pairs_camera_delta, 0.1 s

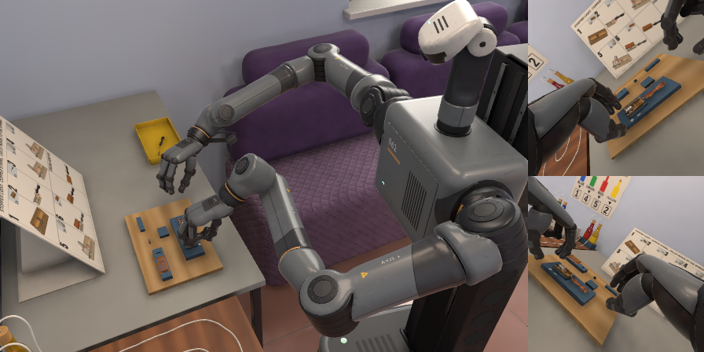R -233 31 1222, -20 95 22, -66 3 -75, 20, tips 17 28 124, 25 65 124, 6 65 124, -13 40 67. L -154 147 1110, -14 80 58, 94 -8 33, 29, tips 17 -24 123, 26 -70 125, 6 -69 125, -13 -40 67. Base. Camera 866, -2 -78 -62

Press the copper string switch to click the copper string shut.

R: position x=-2 y=-4 z=+6 rotation rx=-5.5 ry=-5.7 rz=-0.4 grip=+1 thumb thumb_x=+0 thumb_y=+0 thumb_z=+0 index index_x=+0 index_y=+0 index_z=+0 middle middle_x=+0 middle_y=+0 middle_z=+0 ring ring_x=+0 ring_y=+0 ring_z=+0 | L: position x=+5 y=-1 z=+8 rotation rx=-0.1 ry=+0.1 rz=-0.1 grip=-1 thumb thumb_x=+0 thumb_y=+0 thumb_z=+0 index index_x=+0 index_y=+0 index_z=+0 middle middle_x=+0 middle_y=+1 middle_z=+0 ring ring_x=+0 ring_y=+0 ring_z=+0 | base forward=+0 left=+0 turn_left=+0.0
